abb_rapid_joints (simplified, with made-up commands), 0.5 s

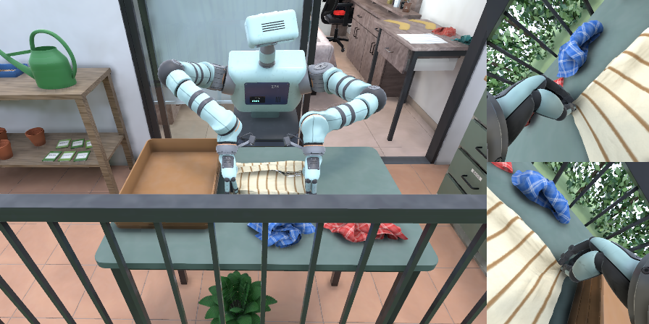R joints 131 53 -111 87 -118 58 -123, 704 -119 836, 2 1 -100, 100 0 2, 0, tips 13 40 101, 23 42 103, 4 48 104. L joints 108 52 -75 85 85 -83 87, 709 112 835, 2 0 -100, -100 0 -2, 0, tips 13 -37 102, 16 -48 104, 3 -45 103. Torso joints 82. Base. Camera 1416 -46 1468, -81 -4 -59, -3 100 -2
T_ROB_R: MoveAbsJ [130.8,52.6,-111.2,87.1,-117.7,58.1,-123.5], v10, fine, tool0;
T_ROB_R: g_MoveTo 0.0;
T_ROB_R: Set_thumb [12.8,39.9,100.8];
T_ROB_R: Set_index [23.0,42.4,102.7];
T_ROB_R: Set_middle [3.5,47.5,103.7];
T_ROB_L: MoveAbsJ [107.7,51.9,-74.9,85.2,85.3,-82.8,86.9], v10, fine, tool0;
T_ROB_L: g_MoveTo 0.0;
T_ROB_L: Set_thumb [12.8,-37.3,101.9];
T_ROB_L: Set_index [15.9,-48.5,103.9];
T_ROB_L: Set_middle [3.3,-44.7,102.7];
Set_torso [81.8];
Set_base [0.0,0.0,0.0];

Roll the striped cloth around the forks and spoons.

T_ROB_R: MoveAbsJ [135.4,54.2,-112.8,89.7,-115.5,59.5,-124.3], v80, fine, tool0;
T_ROB_R: Set_thumb [16.5,61.1,89.7];
T_ROB_R: Set_index [16.4,31.2,96.6];
T_ROB_R: Set_middle [3.9,38.5,99.9];
T_ROB_L: MoveAbsJ [110.9,54.2,-75.4,88.3,88.4,-85.2,88.6], v80, fine, tool0;
T_ROB_L: Set_thumb [17.0,-60.1,88.9];
T_ROB_L: Set_index [16.7,-31.2,95.7];
T_ROB_L: Set_middle [4.3,-39.7,100.7];
Set_torso [82.8];
